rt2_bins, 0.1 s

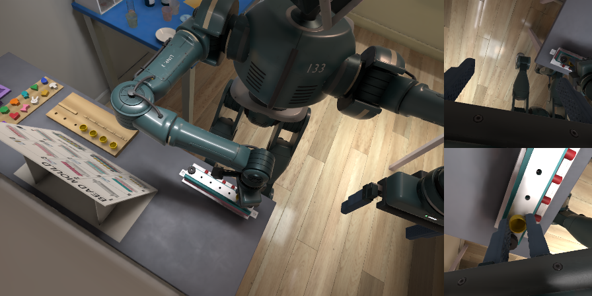R 362 16 76, 0 0 -100, -90 -44 0, 22. L 416 242 359, 0 1 -100, 0 -100 -1, 110. Base. Camera 635 -37 773, -50 -6 -86, -34 93 13

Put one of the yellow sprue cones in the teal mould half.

0 128 128 128 128 128 128 169 128 128 128 128 128 128 0 128 128 128
